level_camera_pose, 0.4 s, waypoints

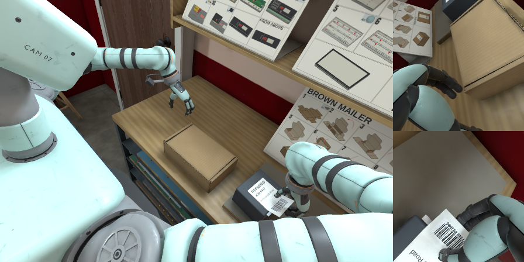R 288 571 280, -28 90 33, 58 44 -69, 28, tips 12 19 105, 18 59 105, 3 59 105. L -27 558 644, -10 99 5, -90 -11 43, 56, tips 13 -5 105, 18 -73 105, 3 -73 105. Base. Camera 1536, 5 72 69, 100 -7 0
R572643320472590533558544431028t500500500i500500500m500500500 L493640411490599505410489543056t500500500i500500500m500500500 B500500500

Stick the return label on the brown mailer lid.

R572643320472590533558544431016t500506500i500495500m500495500 L493640411490599504410489543055 B500499500
